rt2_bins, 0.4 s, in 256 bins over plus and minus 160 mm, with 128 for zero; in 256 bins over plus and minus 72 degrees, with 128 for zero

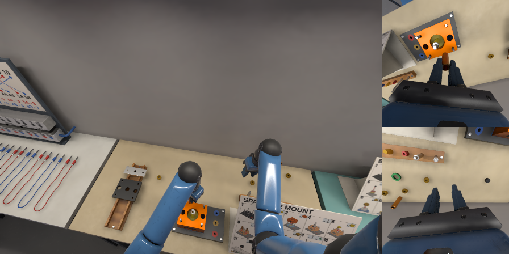R 474 -319 1000, 8 11 -99, 0 99 11, 32. L 390 -38 1015, 3 -1 -100, 74 68 2, 19. Base. Camera 109 -9 1765, 67 -7 -74, -11 -99 0

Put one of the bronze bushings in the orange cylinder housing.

0 128 128 128 128 128 128 168 111 154 109 128 130 128 254 128 128 128
